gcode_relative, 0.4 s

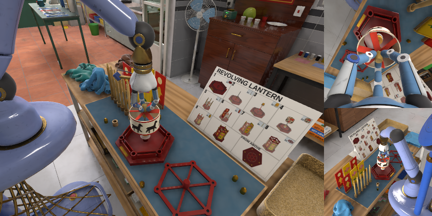R 445 -166 1006, 0 0 -100, 98 21 0, 12, tips 0 -12 146, 13 8 146, -13 8 146. Base. Camera 187 -594 1396, 49 61 -62, 80 -60 4

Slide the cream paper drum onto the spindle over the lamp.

G91 G1 X-0.1 Y-0.2 Z-2.3 A0.0 B0.0 C0.0 S0.1
M100 (thumb) 0.0 -4.4 2.9
M100 (index) 4.0 3.1 3.1
M100 (middle) -4.6 2.8 3.9
